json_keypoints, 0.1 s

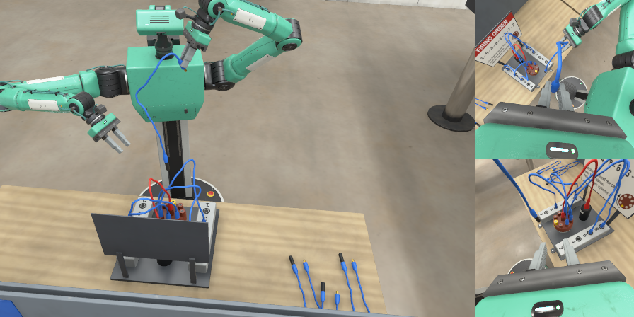R 465 -180 316, 42 61 -67, 83 -56 0, 34. L 432 62 627, 11 -48 -87, -97 -24 1, 15. Base. Camera 1588 13 1219, -73 16 -66, 18 98 4
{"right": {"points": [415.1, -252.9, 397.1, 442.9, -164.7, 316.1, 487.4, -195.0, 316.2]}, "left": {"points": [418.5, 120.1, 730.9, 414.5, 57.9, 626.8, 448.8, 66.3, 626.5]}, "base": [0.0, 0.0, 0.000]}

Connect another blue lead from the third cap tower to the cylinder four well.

{"right": {"points": [429.1, -219.0, 402.6, 447.3, -130.1, 319.6, 495.1, -154.8, 321.2]}, "left": {"points": [418.8, 120.4, 730.9, 422.3, 59.8, 626.9, 441.7, 64.6, 626.7]}}
